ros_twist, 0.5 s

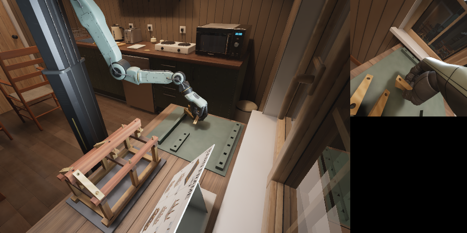R 657 -139 14, -1 -10 -100, 90 -43 3, 12, tips 19 39 148, 31 70 150, 8 71 150, -14 49 71. Base. Camera 533 -960 594, -1 82 -57, 100 1 -2

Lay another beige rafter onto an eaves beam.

twist: {linear: {x: 0.000, y: 0.000, z: 0.003}, angular: {x: 0.00, y: 0.00, z: 0.00}}
gripper: {position: 0.000}
thumb: {thumb_x: 0.000, thumb_y: 0.000, thumb_z: 0.000}
index: {index_x: 0.000, index_y: 0.000, index_z: 0.000}
middle: {middle_x: 0.000, middle_y: 0.000, middle_z: 0.000}
ring: {ring_x: 0.000, ring_y: -0.008, ring_z: 0.002}
cmd_vel: {linear: {x: 0.000, y: 0.000}, angular: {z: 0.000}}
